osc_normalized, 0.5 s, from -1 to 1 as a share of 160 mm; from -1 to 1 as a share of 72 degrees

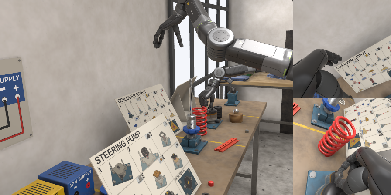R 527 -281 106, 0 -1 -100, 47 88 0, 3, tips 16 34 124, 16 60 126, 6 44 73, -10 40 64, -21 39 58. L 614 47 501, 0 0 -100, -100 0 0, 96, tips 15 12 123, 21 -106 124, 4 -106 125, -13 -107 122, -28 -104 102. Base. Camera 78 1254 567, 47 -85 -23, -88 -48 -5

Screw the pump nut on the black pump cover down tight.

[-0.004, 0.000, 0.002, 0.005, -0.003, -0.413, 1.00, 0.003, -0.014, 0.007, -0.006, 0.021, 0.014, 0.001, 0.002, -0.026, 0.001, 0.001, -0.025, -0.002, 0.000, -0.018, -0.003, 0.000, 0.001, 0.000, 0.000, 0.000, -1.00, 0.000, 0.000, 0.000, 0.000, 0.000, 0.000, 0.000, 0.000, 0.000, 0.000, 0.000, 0.000, 0.000, 0.000, 0.000, 0.000, 0.000, 0.000]
